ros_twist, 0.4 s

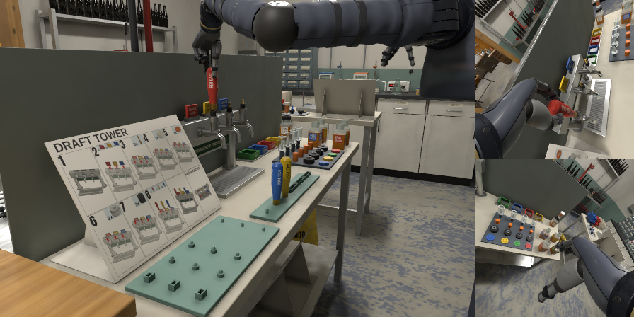R 420 -379 1226, 0 0 -100, 100 0 0, 96, tips 15 -12 123, 21 106 124, 4 106 125, -13 107 122, -28 104 102. L 616 386 1200, 0 0 -100, -91 40 0, 25, tips 15 -27 124, 24 -66 125, 6 -67 125, -10 -43 56, -22 -41 51. Base. Camera -282 1060 1233, 73 -63 -26, -65 -76 0

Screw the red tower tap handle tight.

right_twist: {linear: {x: 0.000, y: 0.000, z: 0.000}, angular: {x: 0.00, y: 0.00, z: 0.00}}
right_gripper: {position: 0.096}
right_thumb: {thumb_x: 0.000, thumb_y: 0.000, thumb_z: 0.000}
right_index: {index_x: 0.000, index_y: 0.000, index_z: 0.000}
right_middle: {middle_x: 0.000, middle_y: 0.000, middle_z: 0.000}
right_ring: {ring_x: 0.000, ring_y: 0.000, ring_z: 0.000}
right_little: {little_x: 0.000, little_y: 0.000, little_z: 0.000}
left_twist: {linear: {x: 0.001, y: 0.002, z: 0.000}, angular: {x: 0.00, y: 0.02, z: -1.87}}
left_gripper: {position: 0.010}
left_thumb: {thumb_x: 0.000, thumb_y: 0.000, thumb_z: 0.000}
left_index: {index_x: 0.000, index_y: 0.000, index_z: 0.000}
left_middle: {middle_x: 0.000, middle_y: 0.000, middle_z: 0.000}
left_ring: {ring_x: 0.000, ring_y: 0.000, ring_z: 0.000}
left_little: {little_x: 0.000, little_y: 0.000, little_z: 0.000}
cmd_vel: {linear: {x: 0.000, y: 0.000}, angular: {z: 0.000}}
